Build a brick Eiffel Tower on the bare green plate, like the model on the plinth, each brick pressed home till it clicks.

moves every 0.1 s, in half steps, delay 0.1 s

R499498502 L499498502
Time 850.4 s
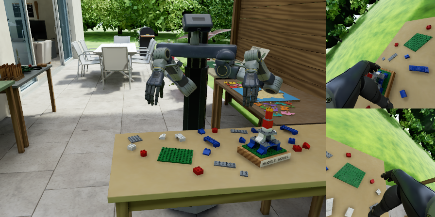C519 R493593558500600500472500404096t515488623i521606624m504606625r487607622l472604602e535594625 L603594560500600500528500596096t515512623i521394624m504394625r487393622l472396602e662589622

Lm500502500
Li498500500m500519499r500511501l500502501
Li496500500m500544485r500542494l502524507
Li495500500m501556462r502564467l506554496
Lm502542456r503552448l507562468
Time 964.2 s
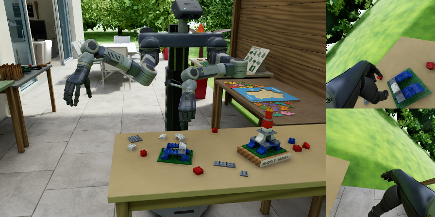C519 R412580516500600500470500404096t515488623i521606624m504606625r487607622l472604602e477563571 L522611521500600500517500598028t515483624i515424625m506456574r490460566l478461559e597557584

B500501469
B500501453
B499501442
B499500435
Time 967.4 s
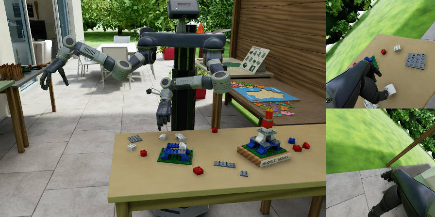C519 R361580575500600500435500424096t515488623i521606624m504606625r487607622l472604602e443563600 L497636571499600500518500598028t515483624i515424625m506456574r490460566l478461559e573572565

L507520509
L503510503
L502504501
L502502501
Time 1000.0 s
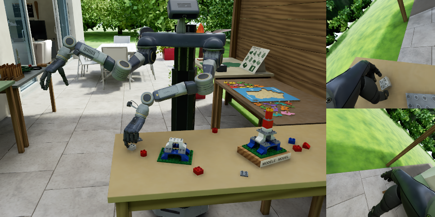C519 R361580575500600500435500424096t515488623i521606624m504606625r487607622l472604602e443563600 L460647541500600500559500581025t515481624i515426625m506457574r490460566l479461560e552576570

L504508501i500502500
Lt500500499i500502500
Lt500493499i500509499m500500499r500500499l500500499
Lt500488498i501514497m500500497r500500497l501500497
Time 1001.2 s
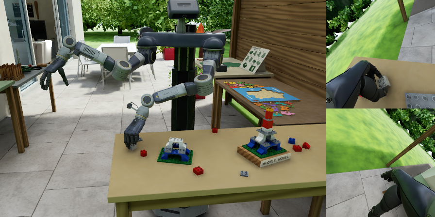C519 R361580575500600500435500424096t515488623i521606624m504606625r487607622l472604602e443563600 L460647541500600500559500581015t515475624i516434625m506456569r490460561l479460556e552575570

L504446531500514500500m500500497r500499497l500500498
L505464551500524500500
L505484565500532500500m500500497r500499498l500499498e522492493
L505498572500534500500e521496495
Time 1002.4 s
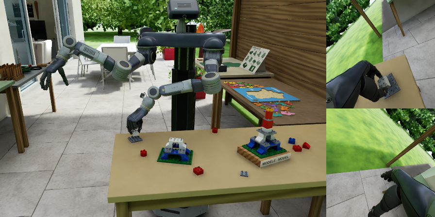C519 R361580575500600500435500424096t515488623i521606624m504606625r487607622l472604602e443563600 L461642568500600500588500547016t515475624i516433626m506455563r490458556l478458551e561574567

L502502501
hold
hold
hold
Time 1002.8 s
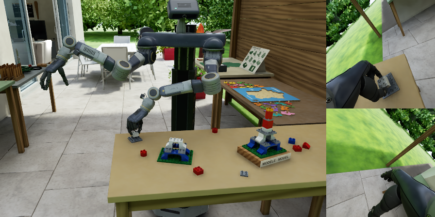C519 R361580575500600500435500424096t515488623i521606624m504606625r487607622l472604602e443563600 L461643568500600500588500547016t515475624i516433626m506455563r490458556l478458551e561574567

L502506501
L501514498
L501516498
L502512501
L502506505
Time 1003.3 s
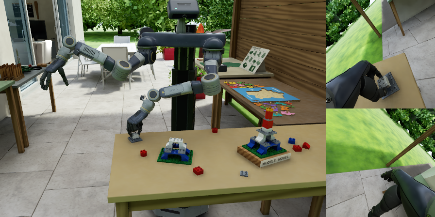C519 R361580575500600500435500424096t515488623i521606624m504606625r487607622l472604602e443563600 L461646568500600501588500547016t515475624i516433626m506455563r490458556l478458551e561576568

L502502505
L503502503
L502504501
hold
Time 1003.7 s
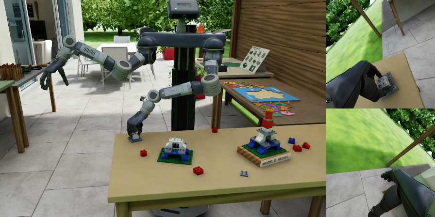C519 R361580575500600500435500424096t515488623i521606624m504606625r487607622l472604602e443563600 L461646568500600500588500547016t515475624i515433626m506455563r490458556l478458551e561576568

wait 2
L504504501t503476492i503523491m500500501r500499501l500500501
L504506501t505463484i506536483
L506510502t506460481i508539480
L506514502t506459481i508540480m500500499r500500499
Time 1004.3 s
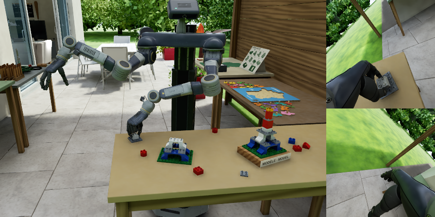C519 R361580576500600500435500424096t515488623i521606624m504606625r487607622l472604602e443563600 L461647568499600500588500547014t515474624i515434625m506455564r490457557l478458552e561577568

L506520502l501500499e497502501
L506522502i508540479e495504502
L506522502t505461483i508539481
L506526502t504463484i507538481
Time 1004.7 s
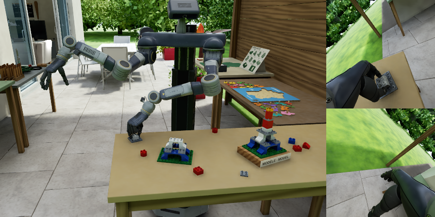C519 R361579576500600500435500424096t515488623i521606624m504606625r487607622l472604602e443563600 L461648568499600500588501547014t515473624i515433625m506455563r490457556l478458551e561576568

L506526502t504464485i507537483
Lt504468487i507534485r500499500
L506520502t503474491i505528489
L506512502t502479494i504523492m500499500
L504508501t502481495i503521494
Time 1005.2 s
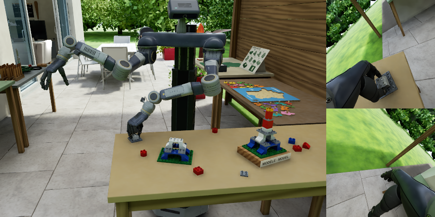C519 R361580576500600500435500424096t515488623i521606624m504606625r487607622l472604602e443563600 L461648568499600500588501547014t515473623i515434625m506455563r490457556l478458551e561577568

L503504503t501482495
Li503520494
Lt502479494i504521493
Lt502478494i504523492
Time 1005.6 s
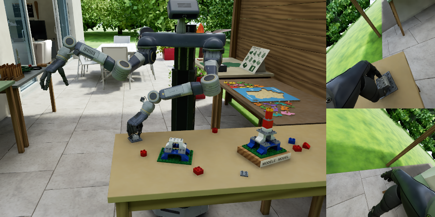C519 R360580575500600500435500424096t515488623i521606624m504606625r487607622l472604602e443563600 L461647568499600500588500547015t515474624i515434625m506455563r490457556l478458551e560576568

Lt502477493i503524491
L504502501i503524491
L504484501t502480494i504522493
L506460500t502481495i504520494
L514436490500494500500t501482496i503518495e513464488
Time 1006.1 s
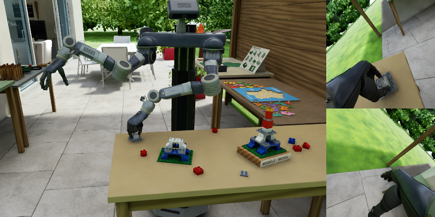C519 R360580575500600500435500424096t515488623i521606624m504606625r487607622l472604602e443563600 L461644568500600500588500547015t515474624i516434625m506455563r490457556l478458551e561575567

L529428478500486500500t501483496i502517495e524458485
L549436462500476500500t501484496e541466487
L570450446500468500500i502516495e556476490
L579458439500466500500t501485496e561482494
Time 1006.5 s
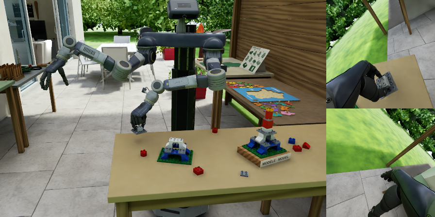C519 R361580576500600500435500424096t515488623i521606624m504606625r487607622l472604602e443563600 L469631562499600500581500558016t515475624i515434625m506455563r490457556l478458551e567568565

L577460438500464500500e556480497
L577462438501464498500e551478499
L577462438501464498500i502515496e552478502
L577464438500462500500e547480504
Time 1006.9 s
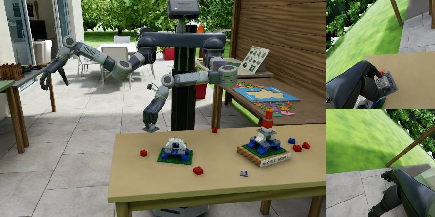C519 R361580575500600500435500424096t515488623i521606624m504606625r487607622l472604602e443563600 L488622546500600501560500580016t515475624i515434625m506455563r490457556l478458551e583563564

L577466438500462500500e545480505
L578476441499464497500
L576486440499464497500
L571494442500466500500
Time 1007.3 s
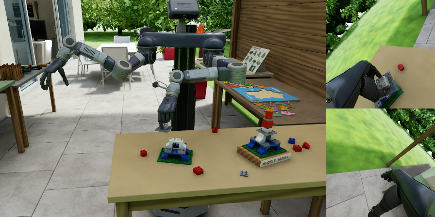C519 R361580575500600500435500424096t515488623i521606624m504606625r487607622l472604602e443563600 L502617534500600500538500592016t515475624i515434626m506455563r490457556l478458551e591560565

L565502449500470500500e527498507
L549512464500478500500
L529520478500486500500
L514518490
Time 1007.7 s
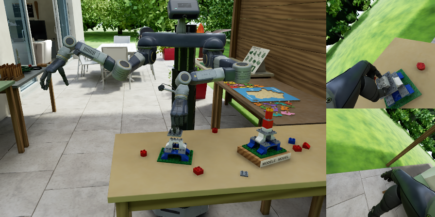C519 R361580575500600500435500424096t515488623i521606624m504606625r487607622l472604602e443563600 L514618524500600501519500598016t515475624i515434626m506455563r490457556l478458551e597560567

L505510498498498499500
L501504503
hold
L501500503
